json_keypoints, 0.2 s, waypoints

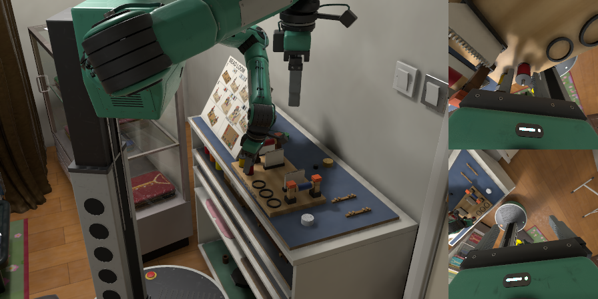R 467 -306 559, 0 0 -100, 0 -100 0, 110. L 328 201 61, -20 6 -98, -27 -96 -1, 40. Base. Camera 460 -1191 911, -13 86 -49, 99 14 -2
{"right": {"points": [467.6, -305.7, 678.7, 467.3, -240.7, 558.7, 467.4, -370.7, 558.7]}, "left": {"points": [351.6, 193.7, 178.2, 320.1, 171.8, 60.6, 336.1, 229.8, 60.9]}, "base": [0.0, 0.0, 0.000]}

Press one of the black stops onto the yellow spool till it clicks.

{"right": {"points": [467.3, -305.8, 678.7, 467.2, -240.9, 558.7, 467.2, -370.9, 558.7]}, "left": {"points": [353.2, 194.8, 210.3, 322.6, 175.8, 92.7, 337.0, 228.0, 93.0]}}
